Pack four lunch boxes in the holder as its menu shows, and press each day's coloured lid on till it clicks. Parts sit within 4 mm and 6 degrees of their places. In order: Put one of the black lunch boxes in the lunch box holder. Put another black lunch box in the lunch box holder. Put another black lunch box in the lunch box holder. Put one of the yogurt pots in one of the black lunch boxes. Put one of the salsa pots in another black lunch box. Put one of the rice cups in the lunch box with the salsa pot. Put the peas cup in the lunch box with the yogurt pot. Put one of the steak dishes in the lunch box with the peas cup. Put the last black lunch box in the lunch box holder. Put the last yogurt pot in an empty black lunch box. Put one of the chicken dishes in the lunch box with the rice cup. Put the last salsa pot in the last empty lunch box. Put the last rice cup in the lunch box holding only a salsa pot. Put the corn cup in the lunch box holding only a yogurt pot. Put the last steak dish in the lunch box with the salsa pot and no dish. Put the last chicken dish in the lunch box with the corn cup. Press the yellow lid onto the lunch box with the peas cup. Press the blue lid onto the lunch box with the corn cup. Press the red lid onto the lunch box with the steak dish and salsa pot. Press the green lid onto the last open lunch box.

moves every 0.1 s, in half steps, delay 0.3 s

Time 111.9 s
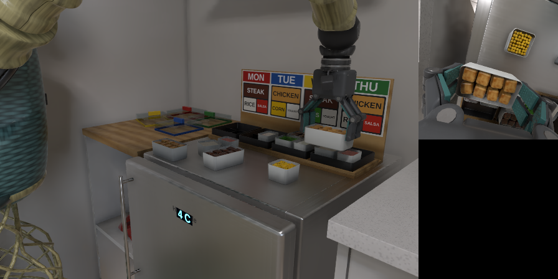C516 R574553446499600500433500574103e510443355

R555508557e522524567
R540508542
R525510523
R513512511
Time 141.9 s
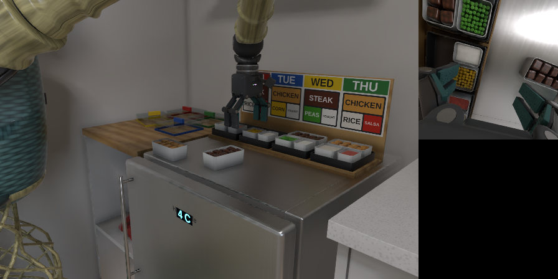C516 R527559491501600500424501435112e519447383

R460518434498506502500e489506443
R469516448e492508456
R480512467
R487508481500502500500
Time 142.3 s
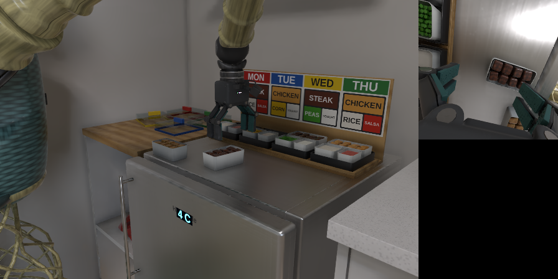C516 R515562472501600501421501438112e516447366

R492504492
R496502496
hold
hold
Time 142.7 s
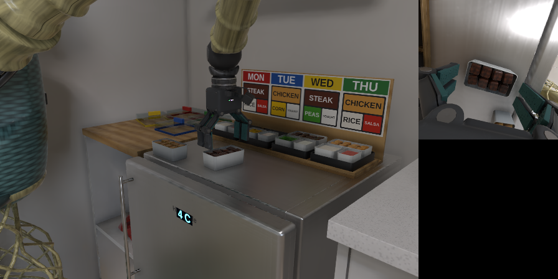C516 R510565464500600501420501440112e515448358

hold
R500506498
R502516498
R502526498
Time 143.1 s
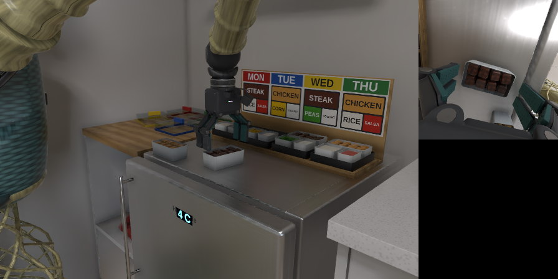C516 R510565463500600501420501440112e514448358

R500532500
R500526502
R500516502
R498508500
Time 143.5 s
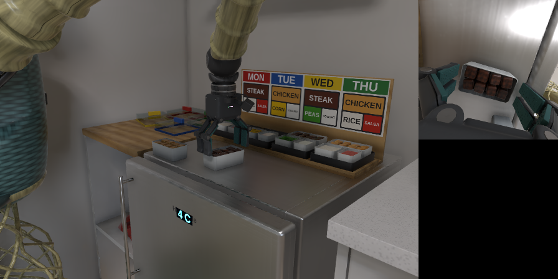C516 R510570463500600500420500440112e515449359

hold
hold
hold
R500500500498500500489
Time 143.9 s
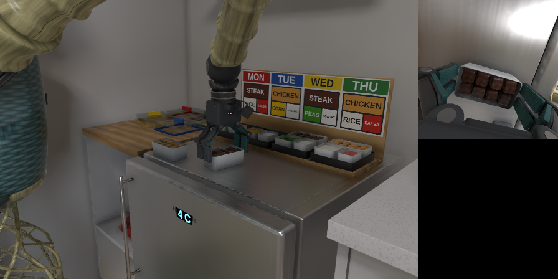C516 R510573463500600500420500440112e516450361

hold
hold
hold
hold
hold
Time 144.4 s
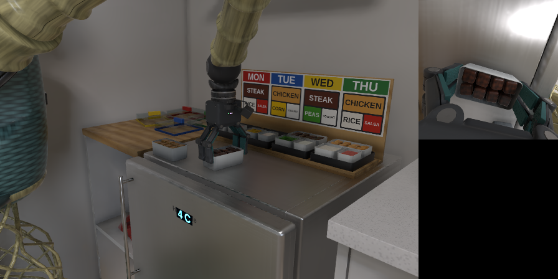C516 R510573463500600500420500440103e516450361

R503486516500508500500e502500506
R508472533500518500500
R511460549500526500500
R513452561500534500500
R514448567502538500500
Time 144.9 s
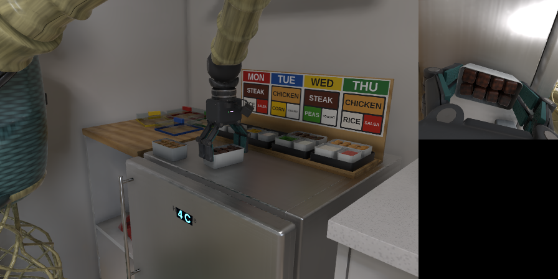C516 R511571465500600500417500444103e517450362

R516448569502538500500e495472552
R518452567500538500500e495474554
R518456567500538500500e493474558
R516470569500538500500e495478562
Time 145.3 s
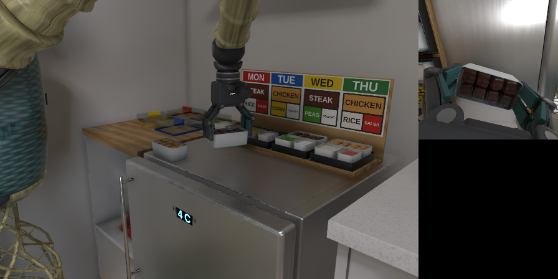C516 R514561478500600500406500466103e516444372

R514484569500538500500e496486566
R516496567500538500500e496490568
R518498565502538498500e496494566
R516498567502540498500
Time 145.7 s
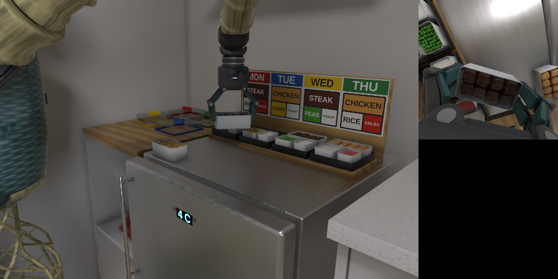C516 R518553492500600499400500495103e515439384

R516500567502540500500
R516502569500538500500
R516502567500538500500
R516502567500538498500e492506566
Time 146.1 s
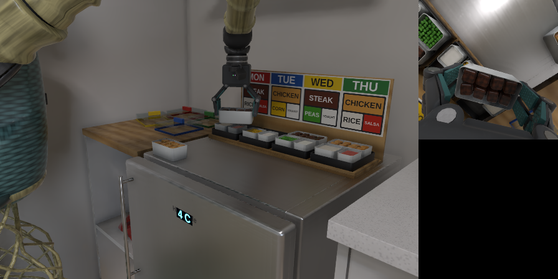C516 R522553507500600500403500524103e514437400

R516504567502538498500
R517506563502536500500
R515504557502534500500
R511504547500528498500
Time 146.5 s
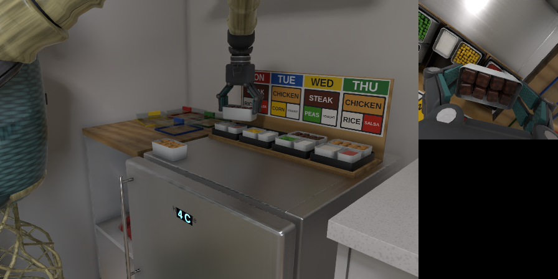C516 R525554519500600499412500548103e513438415

R508504536500520498500
R505508524500512500500
R503512512502508500500
R502510504
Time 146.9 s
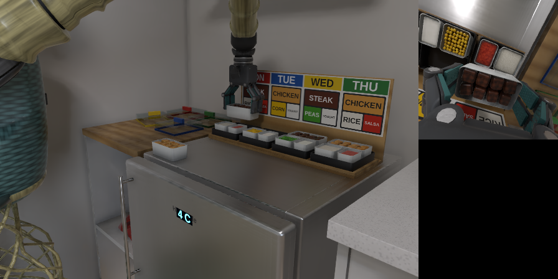C516 R529556533500600499428500569103e511439428

R500502502
hold
R500500502
R500500500
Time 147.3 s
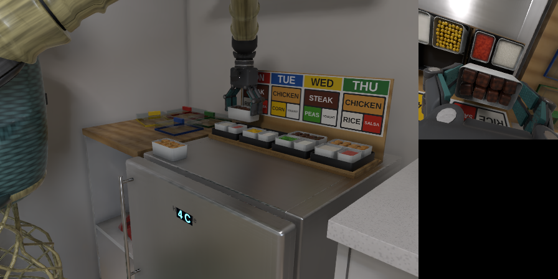C516 R530558535500600500432500573103e510441432

hold
hold
R498502500
R498510500500502500500e504508502
R500526500e508516506
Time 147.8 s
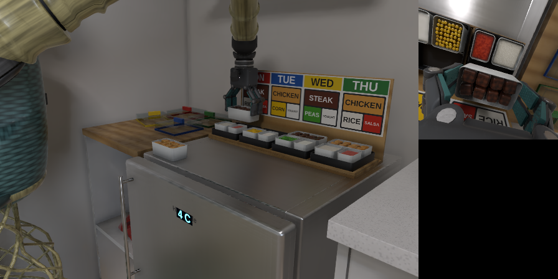C516 R530558535500600500432500573103e510441432

R500538500e507520510
R500542500e507522512
R498538500e505518512
R500528500e505516510
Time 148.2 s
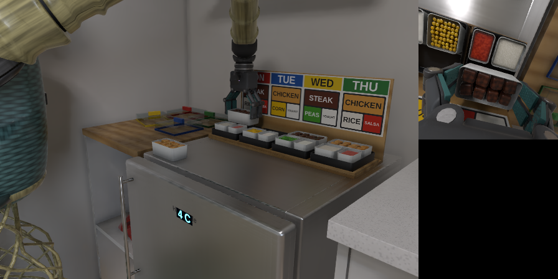C516 R530561535500600500432500574103e511443432

R500518500
R500508500
hold
R498502500
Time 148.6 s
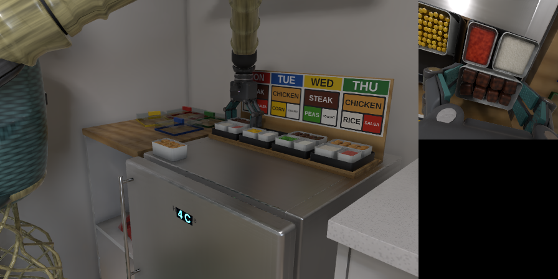C516 R530569535500600500432500574103e512447435

hold
R498502500500500500509
hold
hold
R500500500
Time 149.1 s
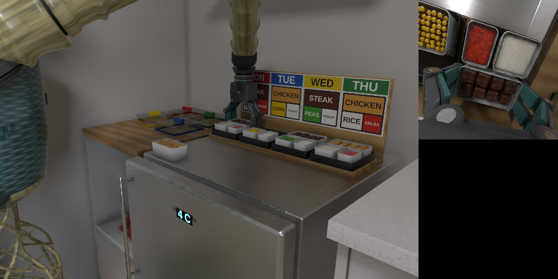C516 R530570535500600500432500574103e512447435

hold
hold
R500480500
R496460498
R479448483
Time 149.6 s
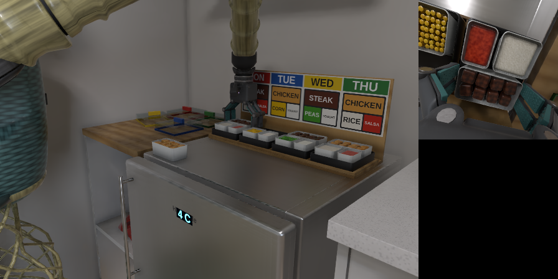C516 R530571535500600500432500574112e512447435

R460450464e488454459
R445466445e489454451
R432488434e487456451
R424500430e484458455
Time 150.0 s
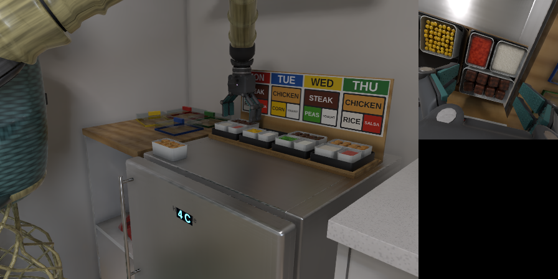C516 R527562533500600500432500574112e511442433

R422502430e484460459
R424504430e484462463
R424506430e482462467
R424508430e480464469
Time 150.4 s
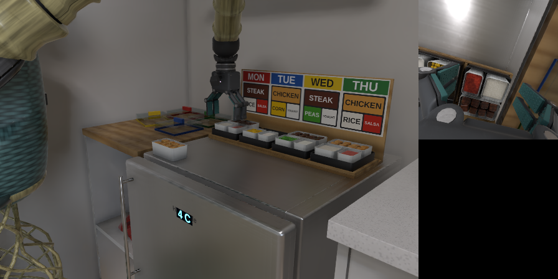C516 R512560519500600501432500574112e507432422

R424508430e477466473
R424510430e477468477
R426510432e477468483
R428512434e477470487
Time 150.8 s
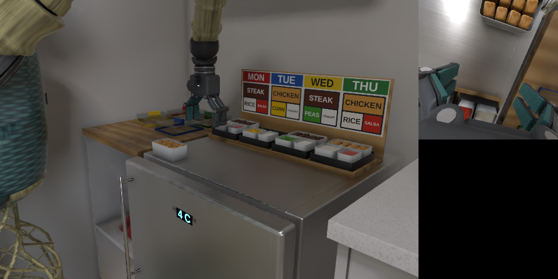C516 R496561504500600501432500574112e503424415

R435510442e476474493
R447510451e480480497
R460510462e486486501
R473506476
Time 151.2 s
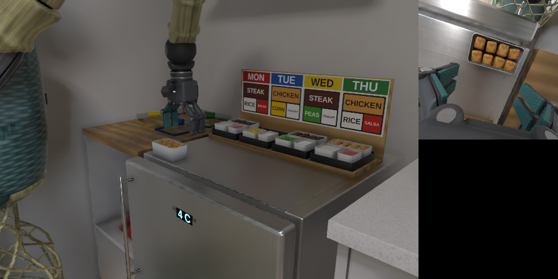C516 R480563490500600501432500574112e497416411

R483504485
hold
R496502498
hold
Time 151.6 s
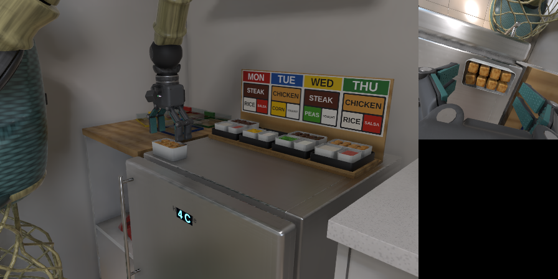C516 R472565482500600500432500574112e493412411

hold
R500500500
hold
hold
hold
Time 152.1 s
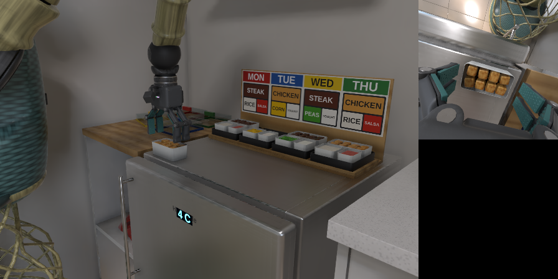C516 R471565482500600500432500574112e493412412

R502502498500498500500
R506506498
R504514500
R502520500
R500524500
R498524502e507510522
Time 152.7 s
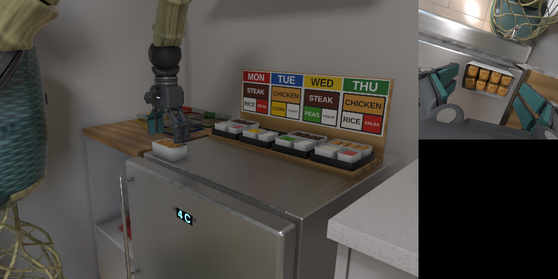C516 R472566481500600500432500573112e494412411

R498520500
R500512500
R500506500
hold
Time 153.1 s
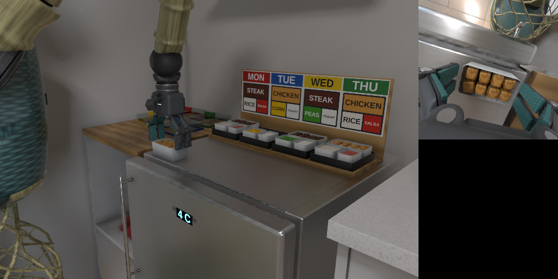C516 R472571482500600500432500573112e495414416

hold
hold
R500498500500500500489
hold
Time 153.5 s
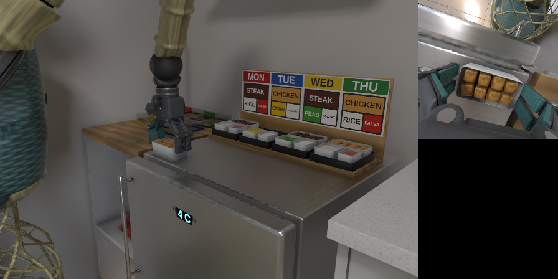C516 R472573481500600500432500573112e495415418

hold
hold
hold
hold
R516490507
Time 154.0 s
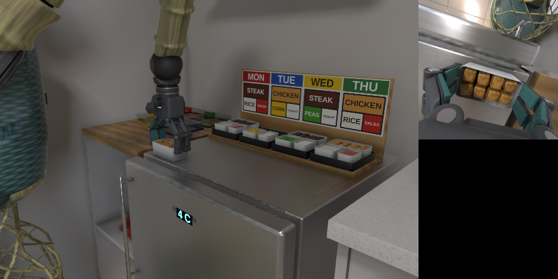C516 R472572481500600500432500573103e495415417

R537478516
R563468525e523514451
R578462530e529522448
R586460535e527522451
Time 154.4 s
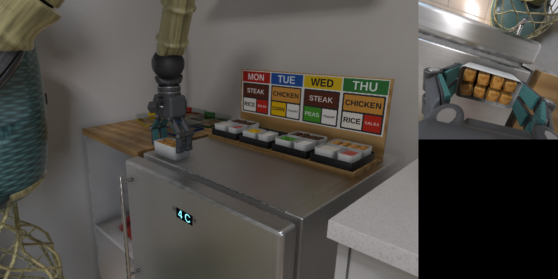C516 R474571482500600500432500573103e495415416

R588458537e522522463
R588462537e522522473
R590464537e519522483
R592464537e519522489
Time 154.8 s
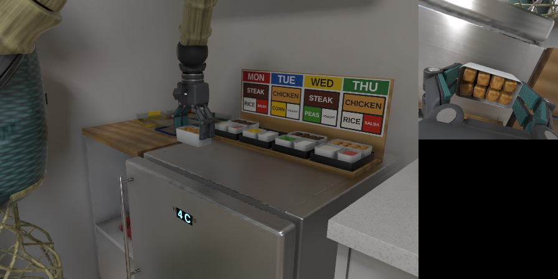C516 R492563489499600500432500573103e501419406

R590468537e516522497
R590478537e520526507
R592490537e521532517
R596498539e523536523
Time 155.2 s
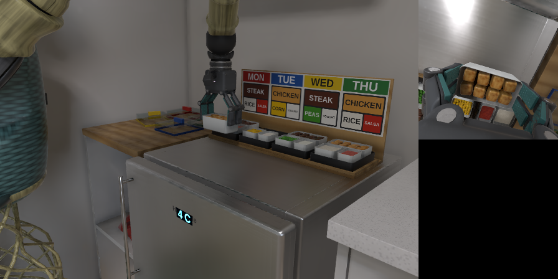C516 R511556497499600500432499573103e505424401

R592504537e523540527
R588506537e522540531
R582506535e520538531
R567508528e515530527
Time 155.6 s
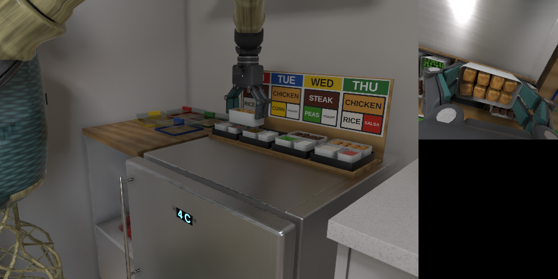C516 R532554504499600500432499573103e510431404

R549510521e511526523
R529512514e507518516
R514510507e505510510
R504508502e502504506
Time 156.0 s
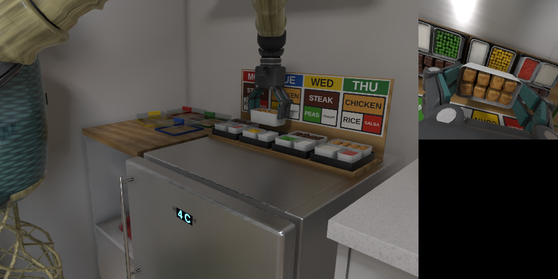C516 R548556511499600500432499573103e515439410

Re500502502
R500500500500502498500
hold
hold
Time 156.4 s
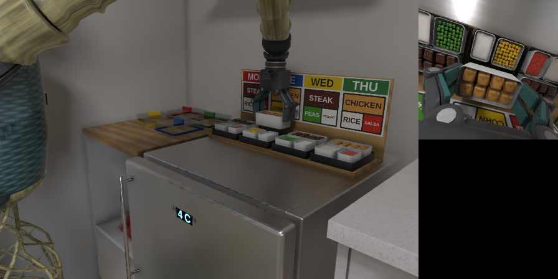C516 R551558512499600500432500573103e516442412

R500504502
R500510502
R500524502
R500534500
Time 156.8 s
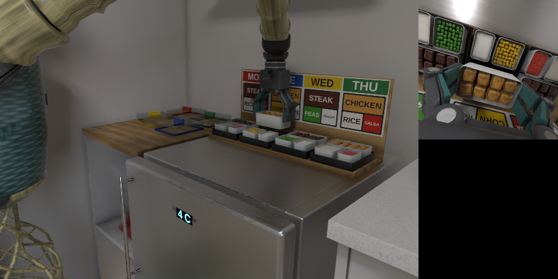C516 R551558512500600500432500574103e516442412

R498538500e512522509
R498536500
R500528500
R500518502
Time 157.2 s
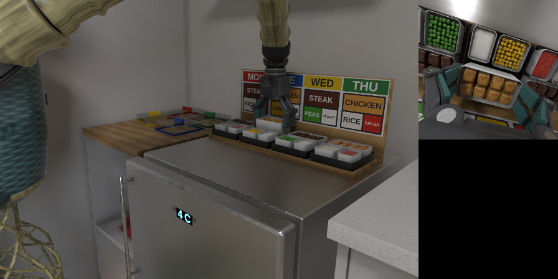C516 R552564512500600500432500574103e516444414

R498508502
hold
hold
R498500500500500500509
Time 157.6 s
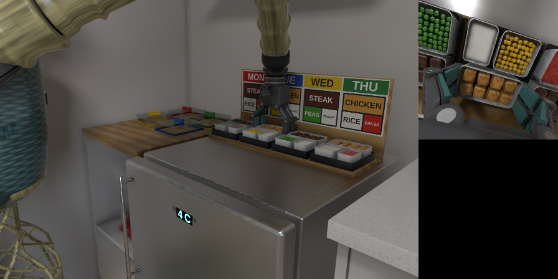C516 R551570512500600500432500574103e518448416

hold
hold
hold
R500500500
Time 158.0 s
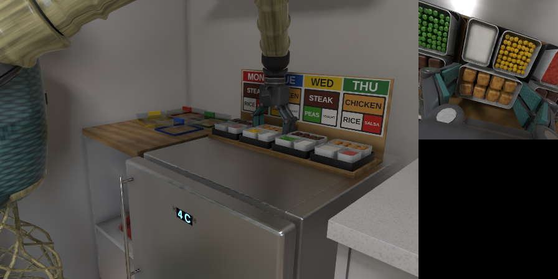C516 R551570512500600500432500574112e518448415

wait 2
R500482500
R496464504
R475450517
R452448533500504500500e479468515
R429464552500506500500e476472535
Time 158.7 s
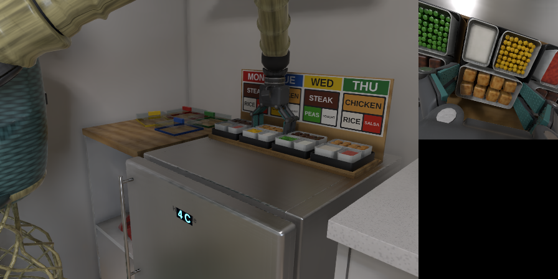C516 R551569512500600500432500574112e518447415

R416486563498506500500e475478555
R410498567498506500500e472482565
R410500567500506500500e470484564
R410498565502506500500e469486562
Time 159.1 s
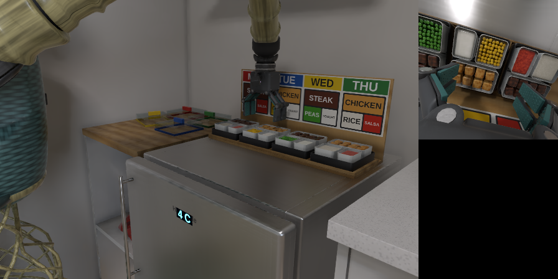C516 R542559519500600500434500575112e514441418

R410496565502508502500e466486564
R410498565500508502500e464488566
R410498567500506500500e462490566
R410496565500506500500e460492564
